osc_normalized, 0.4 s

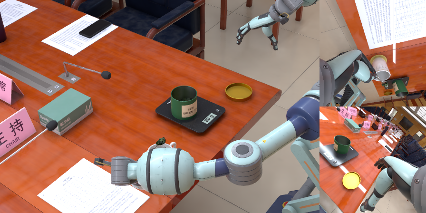R 465 -73 965, -1 0 -100, 97 26 -1, 96, tips 15 -21 117, 21 115 119, 4 116 120, -13 115 117. L 448 586 903, 33 -93 -17, 20 -10 97, 0, tips 16 -41 123, 17 -53 125, 7 -45 63, -10 -44 56. Camera -331 1417 2041, 51 -59 -63, -78 -62 -5

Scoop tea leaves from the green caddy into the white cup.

[0.000, 0.000, 0.000, 0.000, 0.000, 0.000, -1.00, 0.000, 0.000, 0.000, 0.000, 0.000, 0.000, 0.000, 0.000, 0.000, 0.000, 0.000, 0.000, -0.013, 0.075, 0.132, 0.386, 0.049, -0.047, 0.99, 0.000, 0.000, 0.000, 0.000, 0.000, 0.000, 0.000, 0.000, 0.000, 0.000, 0.000, 0.000]
